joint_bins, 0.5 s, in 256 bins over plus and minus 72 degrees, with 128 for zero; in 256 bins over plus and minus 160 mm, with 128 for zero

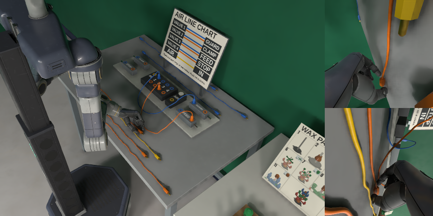R joints -57 -12 -2 84 -59 -96 46, 302 -188 861, -1 -82 -57, 100 -1 0, 12, tips 14 28 124, 15 66 125, 6 43 74, -10 40 66, -22 39 60. L joints 9 -21 25 90 -40 -12 -14, 308 509 864, 1 82 -58, -100 1 0, 16, tips 15 -25 124, 15 -69 125, 7 -43 74, -10 -40 66, -21 -39 60. Torso joints 731. Base. Camera -221 -1030 1980, 45 56 -70, 79 -61 1

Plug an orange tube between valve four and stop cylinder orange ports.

128 128 128 127 128 129 128 35 128 129 128 128 126 128 128 128 128 128 128 128 128 128 128 133 129 125 127 124 130 130 19 128 123 127 129 133 127 128 128 125 128 128 126 128 128 127 128 128 128 128
